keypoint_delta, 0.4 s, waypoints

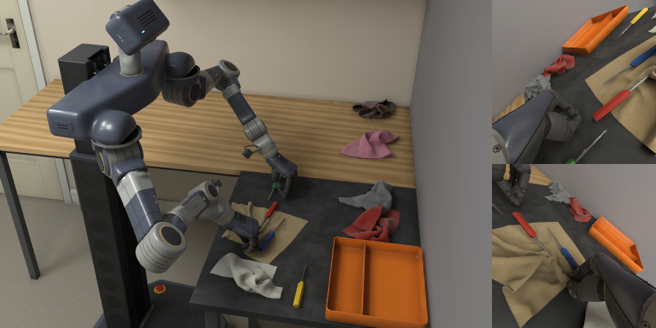R -12 1113 1298, 3 100 9, 100 -3 -2, 0, tips 22 49 122, 22 62 128, 5 38 120, -12 47 121, -28 49 109. L 112 1101 1543, 2 100 -9, -86 6 50, 0, tips 17 -48 121, 21 -54 126, 4 -42 120, -12 -49 120, -28 -53 109. Base. Camera 1129, -1 54 84, 100 1 0

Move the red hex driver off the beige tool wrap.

R500501500500500500500500500t500533479i496463484m500500500 L495493493499499498499499498t498507499i500500499m499488504r499490502l499492500 B500500500
